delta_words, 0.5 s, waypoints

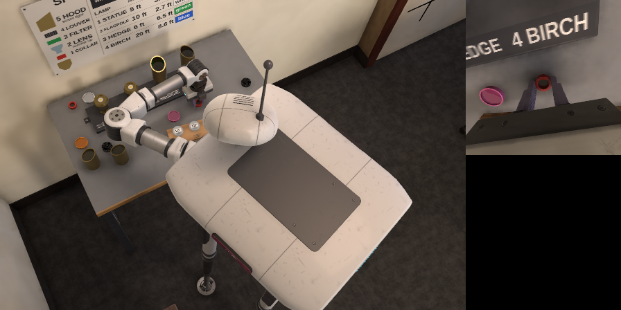R -63 1700 1003, 0 100 0, 87 0 49, 30. Base. Camera 1719, 4 91 41, 100 -5 0

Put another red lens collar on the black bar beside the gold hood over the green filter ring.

R left 21 up 133 away 2 close 6 B500500500
